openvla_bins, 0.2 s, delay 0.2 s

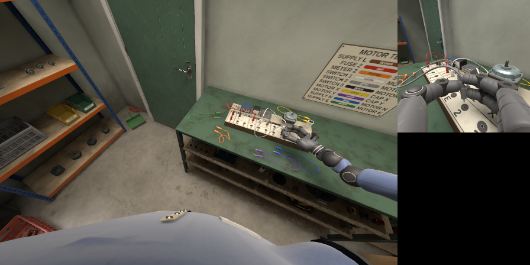R 542 -26 827, -43 -60 67, 90 -28 32, 3, tips 0 -16 159, 15 5 160, -15 15 161. Base. Camera 750, -1 -62 -79

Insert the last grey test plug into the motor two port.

129 128 129 128 128 128 0 128 128 128 128 128 128 128 128 128 128 128 128
